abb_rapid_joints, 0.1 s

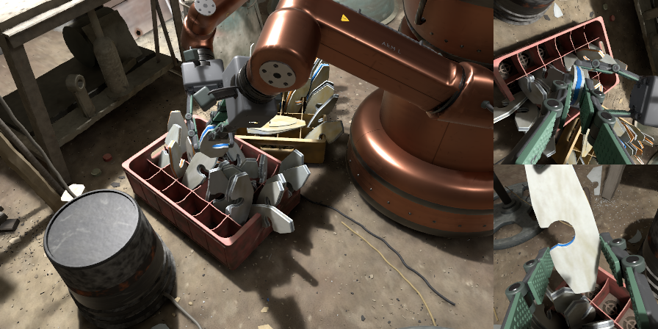R joints -12 38 21 112 103 -49 -77, 503 -415 338, 64 59 -50, 70 -72 4, 62. L joints 62 -12 -43 85 34 -82 28, 551 -355 431, -8 -61 -79, -65 -57 50, 12. Torso joints 16. Camera 942 18 882, -55 -43 -72, -56 82 -7
T_ROB_R: MoveAbsJ [-12.0,38.2,20.6,112.2,102.6,-49.0,-77.3], vmax, fine, tool0;
T_ROB_R: g_MoveTo 61.7;
T_ROB_L: MoveAbsJ [62.4,-12.4,-43.5,84.5,33.9,-81.7,28.4], vmax, fine, tool0;
T_ROB_L: g_MoveTo 11.6;
Set_torso [16.2];

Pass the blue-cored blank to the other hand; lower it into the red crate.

T_ROB_R: MoveAbsJ [-12.2,38.1,20.6,112.4,102.6,-48.9,-77.3], vmax, fine, tool0;
T_ROB_R: g_MoveTo 73.9;
T_ROB_L: MoveAbsJ [62.4,-12.3,-43.6,84.6,33.8,-81.6,28.1], vmax, fine, tool0;
T_ROB_L: g_MoveTo 0.2;
